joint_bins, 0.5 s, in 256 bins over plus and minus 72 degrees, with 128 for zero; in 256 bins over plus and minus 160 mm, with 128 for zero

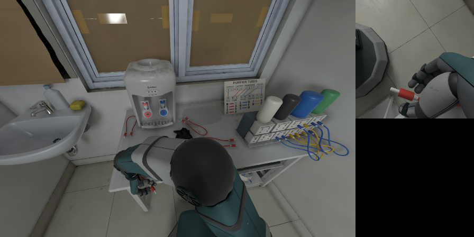R joints -71 26 110 54 -54, 202 361 757, 31 -60 -73, -50 55 -67, 30, tips 15 24 125, 21 69 125, 4 70 125. Torso joints 437. Base. Camera 22 190 1397, 73 15 -66, 20 -98 0

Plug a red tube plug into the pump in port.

128 128 128 128 126 32 128 137 128 128 122 128 128 121 128 128 128 128 128
